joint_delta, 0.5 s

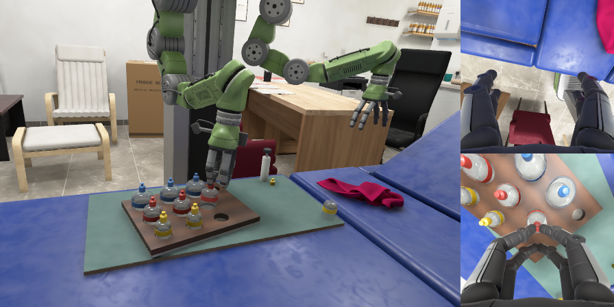R joints -1 -24 54 80 120 138 -8, 432 -219 804, 3 -12 -99, -69 71 -11, 3, tips 19 -8 146, 18 11 146, -18 5 146, -18 -5 146. L joints 43 -20 79 54 60 -148 108, 376 469 886, 0 0 -100, 0 -100 0, 126, tips 18 74 147, 18 -74 147, -18 -74 147, -18 74 147. Torso joints 681. Base. Camera 1024 -590 1134, -78 53 -34, 53 84 7

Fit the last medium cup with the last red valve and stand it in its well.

R548533497454538521453497t500512494i500480491m500483491r500517491 B500500500
